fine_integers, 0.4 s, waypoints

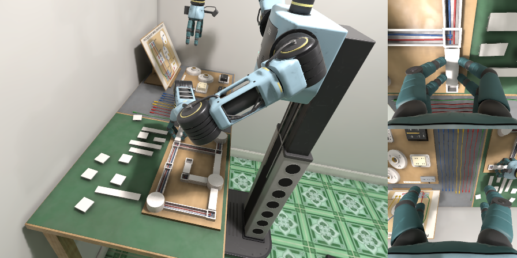R 390 -265 361, 0 0 -100, 0 100 0, 112, tips 19 -66 131, 19 66 131, -19 66 131, -19 -66 131. L 374 33 35, 0 0 -100, 100 -2 0, 18, tips 19 17 130, 19 -18 130, -19 -18 131, -19 17 130. Base. Camera 261 776 658, 6 -79 -62, -98 -15 10
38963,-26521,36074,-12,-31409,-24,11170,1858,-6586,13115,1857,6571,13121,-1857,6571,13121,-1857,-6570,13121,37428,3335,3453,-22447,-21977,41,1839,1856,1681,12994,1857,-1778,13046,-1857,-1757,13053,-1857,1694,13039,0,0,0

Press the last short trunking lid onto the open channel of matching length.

38998,-26501,36075,-11,-31391,-40,11170,1858,-6583,13117,1857,6567,13122,-1857,6567,13122,-1857,-6567,13123,37380,3336,2196,-22431,-21982,32,330,1856,-326,12090,1857,1424,11346,-1857,1417,11272,-1857,-1404,11340,-10,8,-1
